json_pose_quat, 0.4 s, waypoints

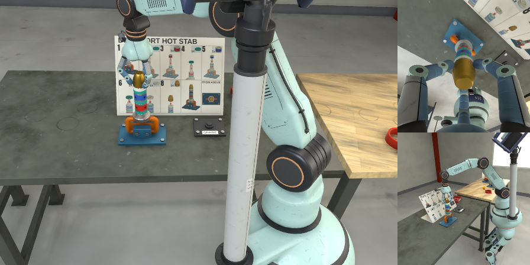R 515 194 239, 0 -1 -100, -32 -95 1, 41, tips 0 -29 146, 25 13 147, -24 15 146. Base. Camera -403 528 849, 65 -40 -65, -49 -87 6
{"arm": {"position": [0.515, 0.194, 0.239], "rotation": [0.003, 0.986, -0.164, -0.001], "gripper": 0.041, "thumb": [0.000, -0.029, 0.146], "index": [0.025, 0.013, 0.147], "middle": [-0.024, 0.015, 0.146]}, "base": [0.000, 0.000, 0.000]}

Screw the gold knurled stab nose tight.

{"arm": {"position": [0.515, 0.194, 0.277], "rotation": [0.003, 0.986, -0.165, -0.001], "gripper": 0.133, "thumb": [0.000, -0.078, 0.147], "index": [0.067, 0.039, 0.147], "middle": [-0.067, 0.039, 0.147]}}
